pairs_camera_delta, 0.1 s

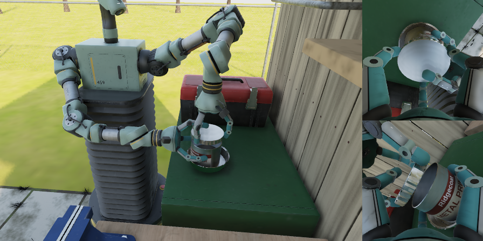R 81 68 798, 98 4 -17, 5 88 47, 105, tips 0 -56 146, 56 30 146, -54 30 146. L 91 40 781, -1 87 48, -67 35 -66, 101, tips 0 60 147, 49 -28 146, -52 -29 147. Camera 543, 1 -88 -48

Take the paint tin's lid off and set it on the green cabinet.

R: position x=+0 y=+0 z=+0 rotation rx=+0.2 ry=+0.0 rz=+0.0 grip=-38 thumb thumb_x=+0 thumb_y=-9 thumb_z=+1 index index_x=-39 index_y=+1 index_z=-3 middle middle_x=+37 middle_y=-2 middle_z=-3 | L: position x=+0 y=+0 z=+0 grip=-15 thumb thumb_x=+0 thumb_y=-40 thumb_z=-7 index index_x=-53 index_y=+27 index_z=-20 middle middle_x=+55 middle_y=+29 middle_z=-20
